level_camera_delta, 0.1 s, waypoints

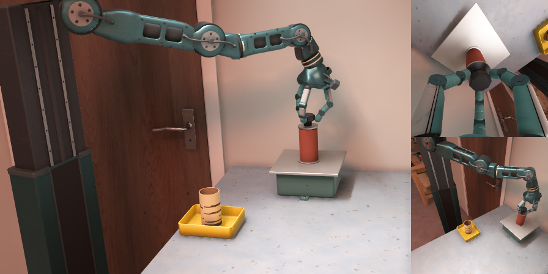R 265 465 1702, -19 98 4, -98 -19 3, 41, tips 0 -28 153, 26 15 153, -25 14 154. Base. Camera 1570, -2 28 96, 100 8 0

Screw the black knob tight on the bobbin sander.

R498500498505553502483t500515493i481489490m520489489 B500500500
